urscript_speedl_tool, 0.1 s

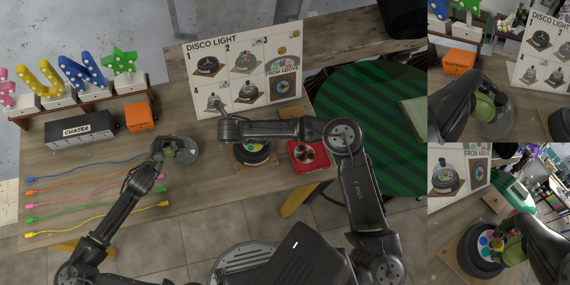R 97 987 455, -1 100 1, 89 0 46, 26, tips 14 25 124, 24 65 126, 7 66 126, -10 43 56, -22 41 51. L -154 991 440, 70 61 38, 48 0 -88, 10, tips 15 -29 124, 15 -63 126, 6 -45 63, -10 -43 56, -22 -42 51. Base. Camera 1084, -4 91 41, 100 4 0

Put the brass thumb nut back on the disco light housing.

speedl(in_tool([0.001, 0.001, -0.003, 0.03, -0.01, -1.98]), a=5) # right
rq_move(175) # right
set_thumb([0.000, 0.000, 0.000]) # right
set_index([0.000, 0.000, 0.000]) # right
set_middle([0.000, 0.000, 0.000]) # right
set_ring([0.000, 0.007, -0.015]) # right
set_little([0.000, 0.000, 0.000]) # right
speedl(in_tool([0.000, 0.000, 0.000, 0.00, 0.00, 0.00]), a=5) # left
rq_move(255) # left
set_thumb([0.000, 0.000, 0.000]) # left
set_index([0.000, 0.000, 0.000]) # left
set_middle([0.000, 0.000, 0.000]) # left
set_ring([0.000, 0.000, 0.000]) # left
set_little([0.000, 0.000, 0.000]) # left
set_base([0.000, 0.000, 0.00])
